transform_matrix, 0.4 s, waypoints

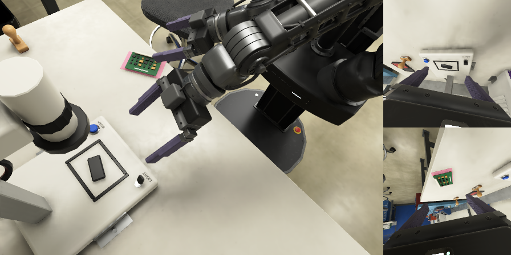R 472 -269 120, 46 -70 -54, 84 55 0, 110. L 687 -78 140, 67 -24 -70, 34 94 0, 107. Camera 792 118 602, -36 -27 -89, -73 67 9
right matrix: -0.299 0.838 0.456 0.472 0.453 0.545 -0.705 -0.269 -0.840 -0.004 -0.543 0.120; gripper: 0.110
left matrix: -0.658 0.344 0.669 0.687 0.242 0.939 -0.245 -0.078 -0.713 0.001 -0.702 0.140; gripper: 0.107

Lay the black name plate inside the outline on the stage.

right matrix: -0.300 0.837 0.457 0.473 0.453 0.546 -0.704 -0.269 -0.840 -0.004 -0.543 0.120
left matrix: -0.664 0.342 0.665 0.681 0.244 0.940 -0.239 -0.075 -0.707 0.004 -0.707 0.143; gripper: 0.110
